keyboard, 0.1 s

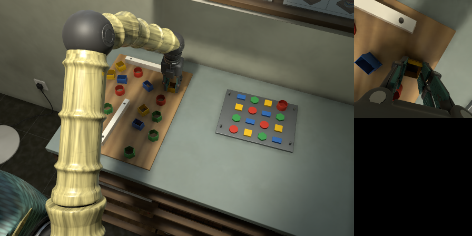R -8 1052 899, 0 100 0, 97 1 -23, 34. Base. Camera 1091, 1 82 57, 100 -1 0

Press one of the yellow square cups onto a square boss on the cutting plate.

> r4 x2
